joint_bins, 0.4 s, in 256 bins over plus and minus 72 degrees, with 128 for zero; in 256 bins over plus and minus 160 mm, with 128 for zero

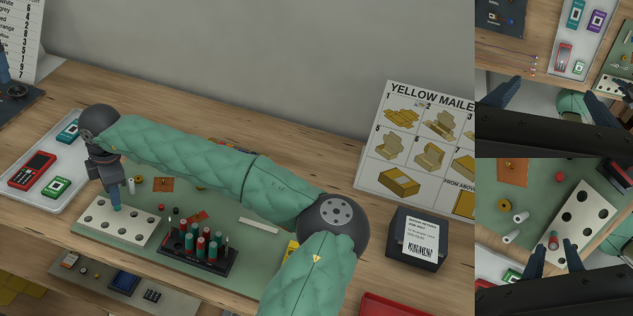R joints 100 13 -94 96 -81 87 -54, 711 165 882, 0 0 -100, -69 -73 0, 32. L joints 104 61 -75 94 99 -116 35, 748 477 1112, 0 0 -100, 0 -100 0, 110. Torso joints 480. Camera 122 -286 1689, 70 19 -69, 33 -94 7

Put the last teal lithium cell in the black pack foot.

128 128 128 128 128 128 128 1 128 128 128 128 128 128 128 255 128
